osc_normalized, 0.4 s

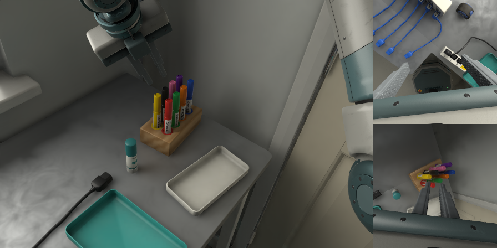R 338 -626 230, -35 -37 -86, -89 -14 42, 21. L 626 -123 295, 0 0 -100, 0 -100 0, 128. Camera 422 -74 611, -21 -70 -68, -97 21 8

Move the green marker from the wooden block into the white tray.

[-0.131, -0.055, -0.050, -0.242, -0.104, -0.378, 0.67, -0.001, -0.003, 0.000, 0.000, 0.000, 0.000, -1.00]
